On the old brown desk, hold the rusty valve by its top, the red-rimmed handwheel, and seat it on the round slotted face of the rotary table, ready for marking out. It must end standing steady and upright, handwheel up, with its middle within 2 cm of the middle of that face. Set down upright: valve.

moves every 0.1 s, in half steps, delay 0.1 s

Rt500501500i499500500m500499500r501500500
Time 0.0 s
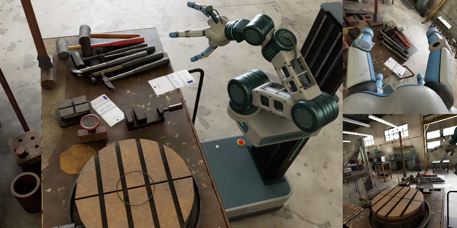C551 R533671484434550557574529560161t500407658i593500658m500593658r407500658e616669397

R491500501500498500500t500512500i488500500m500488500r512500500
R480502502497492500500
R457506505496486498500t500511499i489500499m500489499r511500499
R437510507494478499500t500511499i490500499m500490499r510500499
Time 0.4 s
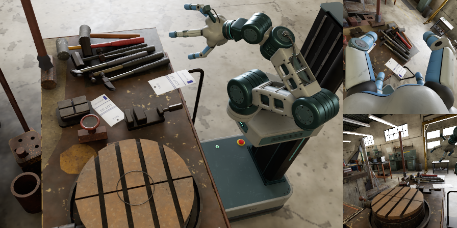C551 R529671484432551552571530564144t500419658i581500658m500581658r419500658e616665400

R420514507493474500500t500512500i489500500m500489500r511500500
R418520501492472499500t500512500i488500500m500488500r512500500e500408573
R416526495493474500500t500513500i488500500m500488500r512500500e483416573
R414532489491476501500t500512500i488500500m500488500r512500500e469432568
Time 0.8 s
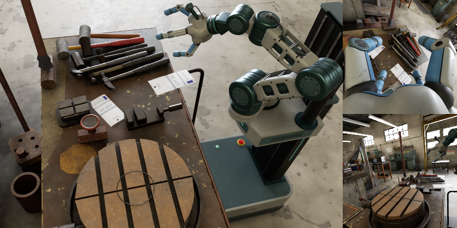C551 R511675484424555535558533574115t500435657i568500658m500568658r432500658e615646415

R419534486491476501500t500512500i488500500m500488500r512500500
R423538483491476501500t500512500i488500500m500488500r512500500
R425542479491478501500t500512500i488500500m500488500r512500500
R427544475491480501500t500510500i488500500m500488500r512500500
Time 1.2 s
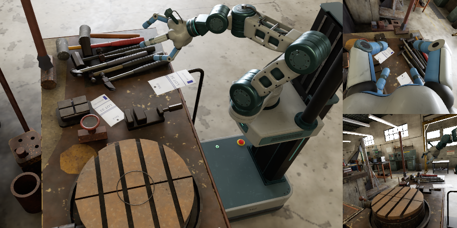C551 R494684480420557519546538580085t500450657i554500658m500554658r446500658e604638429

R431548470491480501500t500505500i490500500m500490500r510500500
R435552470491480501500t500503500i495500500m500495500r505500500
R440554466491482501500
R443556464492484499500t500506499i493500498m500493498r507500498
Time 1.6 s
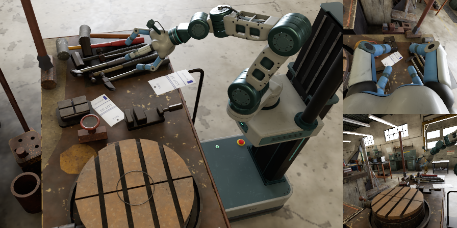C551 R480695474418557504534544583071t500456657i546500658m500546658r454500658e592634440

R445558460492484499500t500501500i498500500m500498500r502500500
R451560458490484500500t500499500
R458562456490486500500
R459564455492488499500
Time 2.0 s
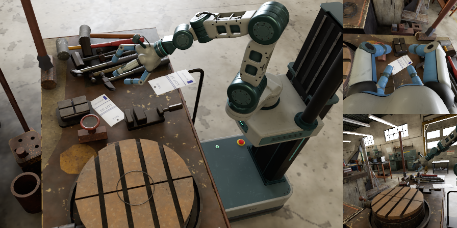C551 R469708464419558491526549583068t500457657i544500658m500543658r457500658e578633450

R462566453493488500500
R469568451493488500500
R476570451492488499500
R477570450493490497500
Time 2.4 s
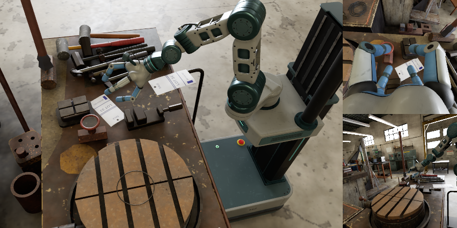C551 R462722454421558481519553583069t500456657i544500658m500544658r456500658e564636455

R483570451493490497500
R487568450493490497500
R491556460493494497500
R495538472496496498500
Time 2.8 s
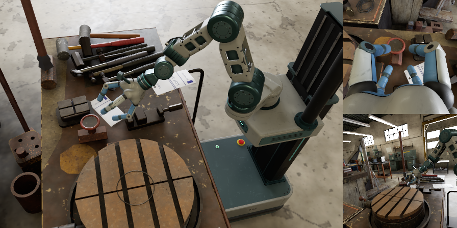C551 R459736444424559473516556581069t500456657i544500658m500544658r456500658e551642458

R499520484
R501508494
hold
hold
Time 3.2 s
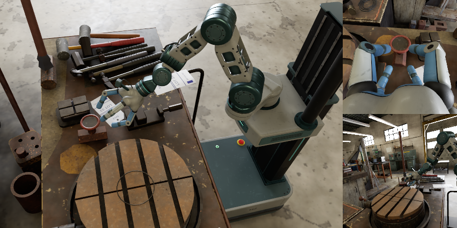C551 R459739442424559472515557581069t500456657i544500658m500544658r456500658e549643458

R498500501
R493506500
R483514497498500501500
R466522490498500504500
R451524483499500506500
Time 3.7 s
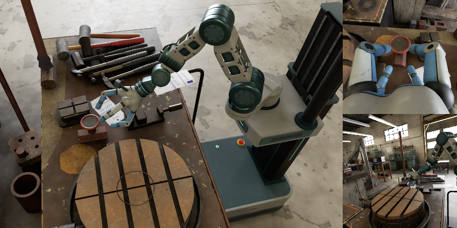C551 R456741441424559472515558580069t500456657i544500658m500544658r456500658e544646458

R443516481499500506500
R442504480497500507500
R451496483
R464494486
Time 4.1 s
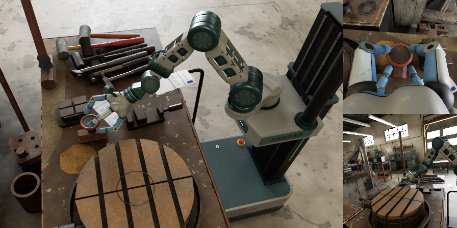C551 R444744437422555471512559580069t500456657i544500658m500544658r456500658e537651456

R474494491
R481496494t500505500i495500500m500495500r505500500
R488496496
R493498497t500505500i495500500m500495500r505500500
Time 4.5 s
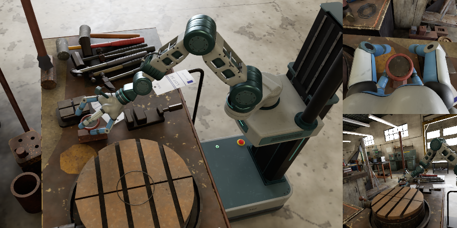C551 R439743435422555471512559580064t500459657i542500658m500542658r458500658e535652455

Rt500505500i495500500m500495500r505500500
Rt500504500i495500500m500495500r505500500
Rt500505500i495500500m500495500r505500500
Rt500504500i495500500m500495500r505500500
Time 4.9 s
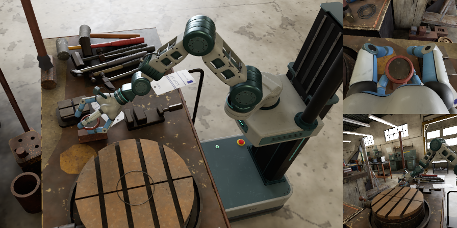C551 R438743435422555471512559580052t500465657i536500658m500536658r464500658e535653455

Rt500504500i495500500m500495500r501500500
Rt500504500i495500500m500495500
Rt500504500i495500500m500499500r499500499
Rt500504500i495500500
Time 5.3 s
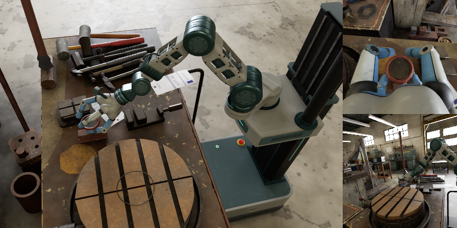C551 R438743435422555471512559580043t500470657i530500658m500532658r465500658e535653455

Rt500504501i495500500
Rt500504500i495500500m500500499
Rt500505500i495500500
Rt500506500i495500500
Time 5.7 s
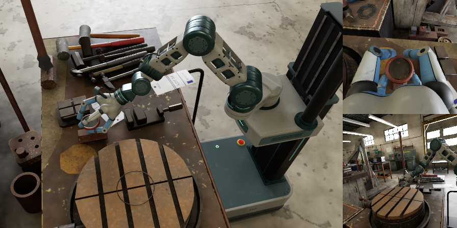C551 R438743435422555471512559580039t500475658i524500658m500533658r464500657e535653455

Rt500505500i495500500
Rt500505500i495500500
Rt500506500i495500500
Rt500505500i495500500
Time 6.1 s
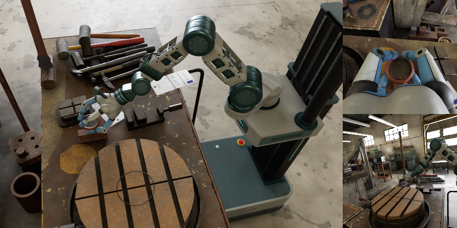C551 R438743435422555471512559580032t500482658i518500658m500533657r464500657e535653455

Rt500506500i495500500
Rt500506500i494500500
Rt500501499i494500499
R500500500t500505497i494500496m500493498r506500498
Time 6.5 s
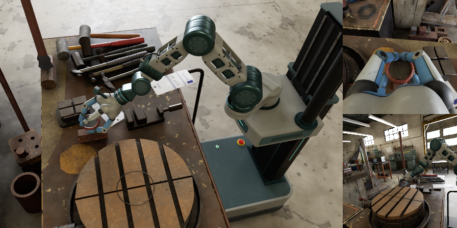C551 R438742435421555471512559580027t500488658i513500658m500533657r464500657e535653455

Rt500513492i482500488m500479491r520500493
Rt500521487i471500479m500467483r531500485
Ri472500480r529500486
Rt500520487i470500478m500467483r530500485
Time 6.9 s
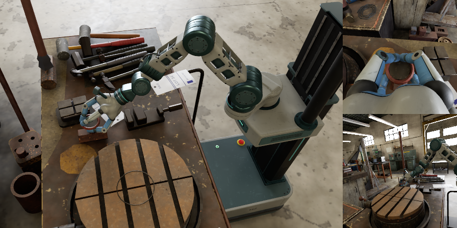C551 R438743435421554471512560579020t500491656i509500656m500529656r469500656e535653455

hold
hold
Rm500469484
hold
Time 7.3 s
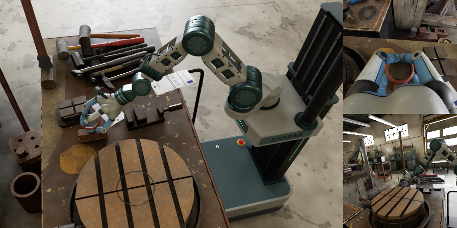C551 R438743435421553471511560579019t500491655i509500655m500529656r470500655e535653456

R501496502
hold
Rr530501485
Rr530501485
Rm501469484r530501485
Rr530501485
R502490499m501468483r529501485
R502480499m501469483r529501485
R503466500m501469483r530501485
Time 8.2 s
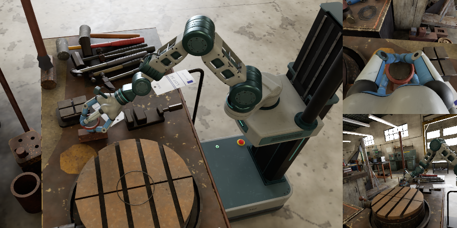C551 R438742435421554471511560579019t500491655i509500655m500528655r470500655e535652455

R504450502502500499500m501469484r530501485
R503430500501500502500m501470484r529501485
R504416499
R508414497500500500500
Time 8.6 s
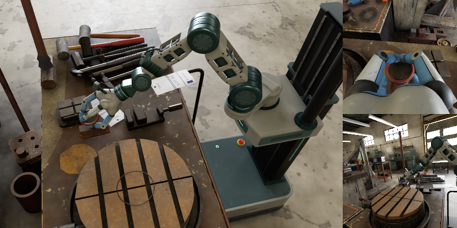C551 R438733435421553471511560579015t500492655i509500655m500525655r473500655e542647454

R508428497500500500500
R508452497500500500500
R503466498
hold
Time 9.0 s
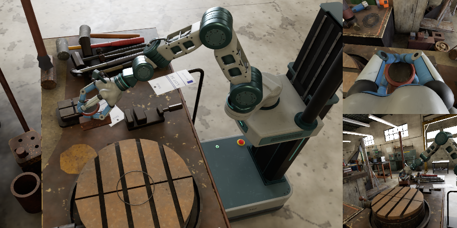C551 R439721434420552471510560579014t500491655i509500655m500524655r475500654e548643453

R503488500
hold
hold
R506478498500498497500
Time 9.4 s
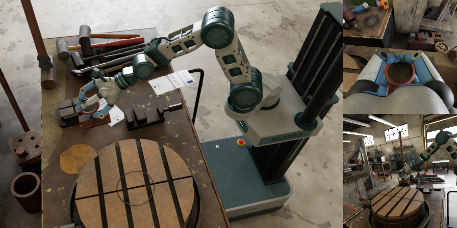C551 R439720434420552471510560579014t500491655i509500655m500524655r475500654e548643453

R510462493
R517438483500496497500
R526424467500492497500
R538418447500490497500
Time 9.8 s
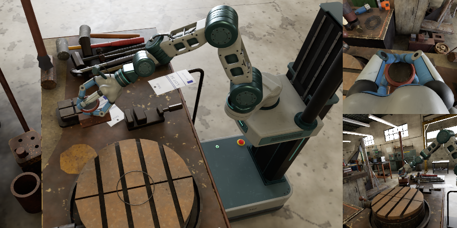C551 R441712431420552468508561579014t500491655i509500655m500524655r475500654e554639451

R550426431502490499500
R557442421500488500500e561488465
R561460416500486500500
R562474413500486500500
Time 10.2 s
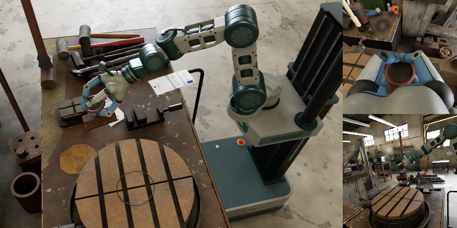C551 R451699415423551461500561579014t500491655i509500655m500524655r475500654e567636444

R563484412500486500500
R565492411500486500500
R565496411499486498500
R564502409499486498500
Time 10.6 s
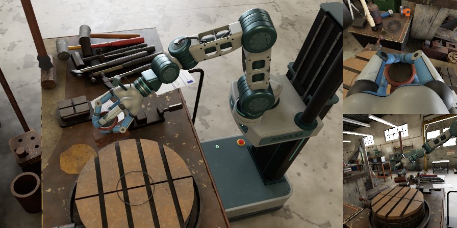C551 R464698395426549453491562578014t500491655i509500655m500524655r475500654e576635439

R563508412502488499500
R564514414502488499500
R564518417500490500500
R555524428500492500500
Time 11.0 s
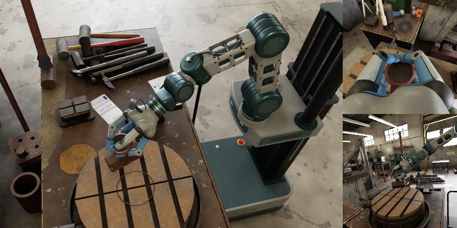C551 R477701376431548446484562576014t500491655i509500655m500524655r476500654e581635434

R545526442502494499500
R528522466
R517518486
R506514498
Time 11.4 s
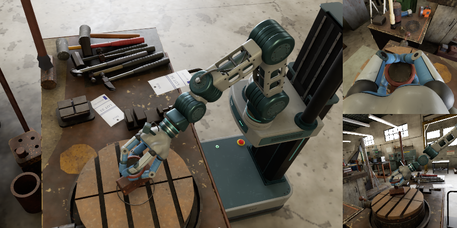C551 R485708364432547444481563576014t500491655i509500655m500524655r476500654e581636429

R503510500
R504502502
hold
hold
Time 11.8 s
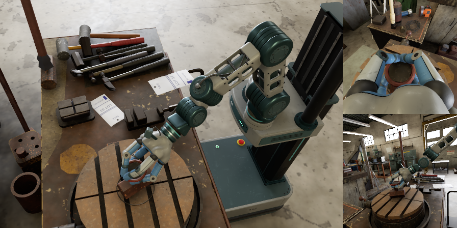C551 R486710364432546444480563575014t500491655i509500655m500524655r476500654e580636429

hold
R501506502502500499500t500510494i484500490m500486493r512500494
Rt500501500i499500500m500501500r499500500
Rt500498500i502500500m500502500r498500500
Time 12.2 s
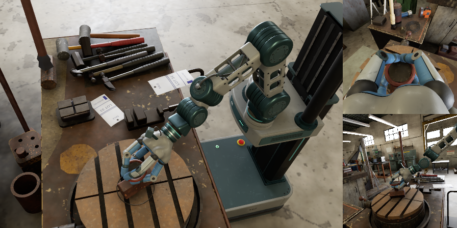C551 R486710364431545443480563575016t500490656i510500656m500525655r475500654e580636429

Rt500496500i504500500m500504500r496500500
Rt500484501i516500500m500510501r489500501
Rt500472502i528500501m500527502r472500502
Rt500469501i535500501m500540500r464500502
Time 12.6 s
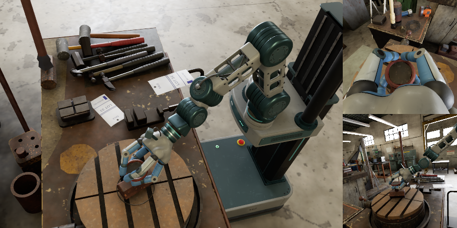C551 R486711364432546444480562576044t500474657i525500657m500537657r462500656e580636428

R501502502t500476500i527500500m500525500r477500501
R507500507t500486499m500507500r492500500
R516500513t500493500i507500500m500494501r504500500
R528498522m500491500r508500500
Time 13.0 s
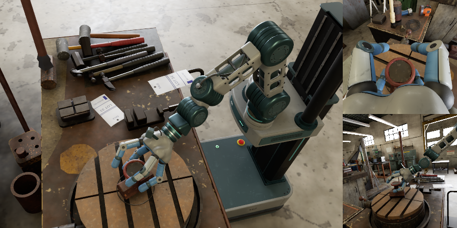C551 R487711366432547444481562576090t500449657i551500657m500558657r442500657e581636429

R536492531m500494500
R547478540502500496500
R554464546505500494500t500493500i507500500m500505500r495500500
R554448546508500490500t500481500i518500500m500518500r482500500
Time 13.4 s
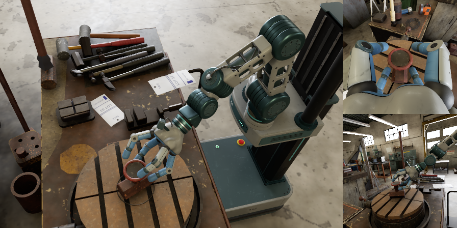C551 R497707374433549445482561577088t500447658i553500657m500553657r447500657e593633435

R547438540509500489500t500479500i521500500m500521500r479500500
R538434534509500489500i516500500
R534436528508500490500e564506511
R522452521505500494500
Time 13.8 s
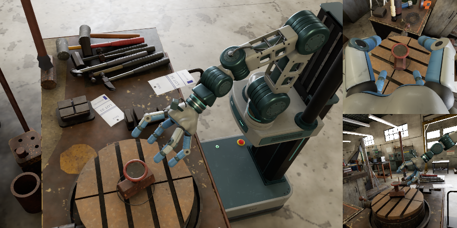C551 R506694381437557448486558580128t500426658i573500658m500573657r427500657e610634440

R512470511503500498500
R503486505
hold
hold
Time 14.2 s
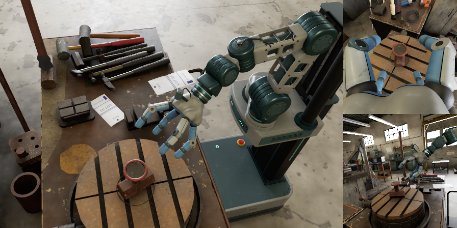C551 R508690383437558449487557581129t500426658i574500658m500574657r426500657e614634440

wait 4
R497500500
hold
hold
hold
